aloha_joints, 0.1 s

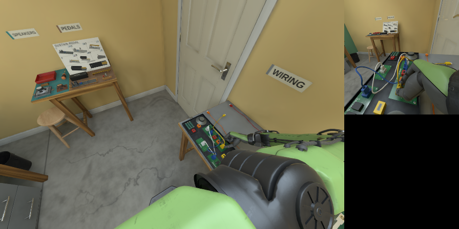R joints -56 71 74 44 94, 221 -467 39, 3 59 -80, 100 -4 0, 2, tips 17 35 123, 16 60 126, 7 45 63, -10 43 55. Torso joints 772. Base. Head -29 52. Camera 116 -35 719, 55 -30 -78, -48 -88 0
[-0.979, 1.234, 1.291, 0.775, 1.645, 0.02, 0.017, 0.035, 0.123, 0.016, 0.060, 0.126, 0.007, 0.045, 0.063, -0.010, 0.043, 0.055, 0.772, 0.000, 0.000, 0.000, -0.500, 0.899]

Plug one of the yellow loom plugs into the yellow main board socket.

[-0.983, 1.231, 1.295, 0.766, 1.642, 0.00, 0.018, 0.059, 0.114, 0.021, 0.032, 0.113, 0.007, 0.045, 0.063, -0.010, 0.043, 0.055, 0.772, 0.000, 0.000, 0.000, -0.499, 0.899]
